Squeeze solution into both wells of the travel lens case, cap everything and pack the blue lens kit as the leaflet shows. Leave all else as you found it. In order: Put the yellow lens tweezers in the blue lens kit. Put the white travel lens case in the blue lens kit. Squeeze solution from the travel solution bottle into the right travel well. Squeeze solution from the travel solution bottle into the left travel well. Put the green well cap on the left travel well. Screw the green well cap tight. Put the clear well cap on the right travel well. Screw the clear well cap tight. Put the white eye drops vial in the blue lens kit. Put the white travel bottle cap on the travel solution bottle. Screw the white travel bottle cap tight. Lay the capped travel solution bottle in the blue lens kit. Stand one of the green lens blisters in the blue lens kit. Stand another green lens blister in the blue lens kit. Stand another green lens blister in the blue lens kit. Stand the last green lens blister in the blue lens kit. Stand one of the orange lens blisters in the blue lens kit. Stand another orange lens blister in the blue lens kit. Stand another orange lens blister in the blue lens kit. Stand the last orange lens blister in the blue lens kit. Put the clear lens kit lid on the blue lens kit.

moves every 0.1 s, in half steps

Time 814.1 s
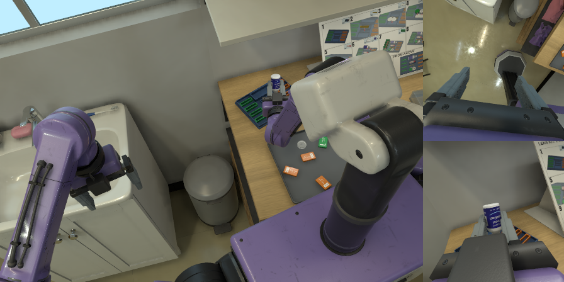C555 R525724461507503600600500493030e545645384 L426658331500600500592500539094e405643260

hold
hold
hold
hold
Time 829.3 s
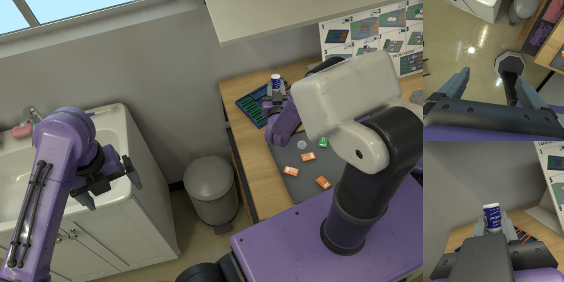C555 R525724461507503600600500493030e545645384 L426658331500600500592500539094e405643260

hold
hold
hold
hold
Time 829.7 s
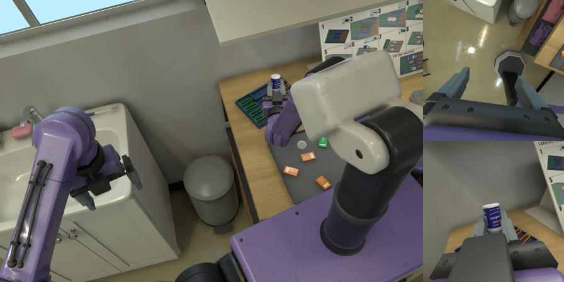C555 R525724461507503600600500493030e545645384 L426658331500600500592500539094e405643260

hold
hold
hold
hold
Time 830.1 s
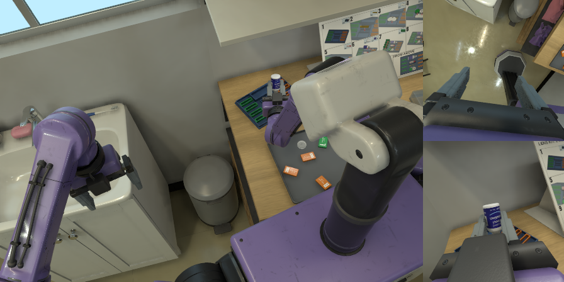C555 R525724461507503600600500493030e545645384 L426658331500600500592500539094e405643260

hold
hold
hold
hold
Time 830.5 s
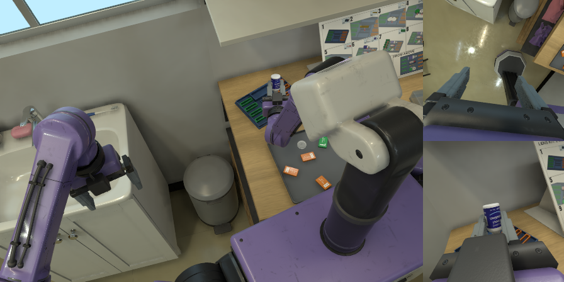C555 R525724461507503600600500493030e545645384 L426658331500600500592500539094e405643260

hold
hold
hold
hold
